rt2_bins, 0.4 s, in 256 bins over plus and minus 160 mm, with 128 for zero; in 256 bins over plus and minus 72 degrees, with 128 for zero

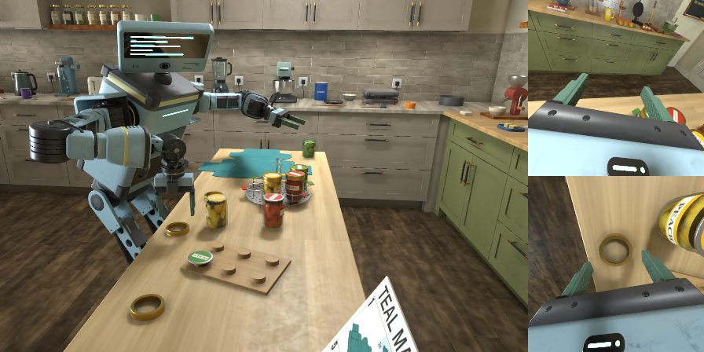R 385 -347 68, 0 1 -100, 90 43 0, 87. L 589 279 251, 96 2 -27, 1 -100 0, 94. Base. Camera 1028 -1243 553, -35 88 -32, 93 37 1

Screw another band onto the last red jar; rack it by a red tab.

0 128 128 95 128 128 128 54 128 128 128 128 128 128 37 128 128 128
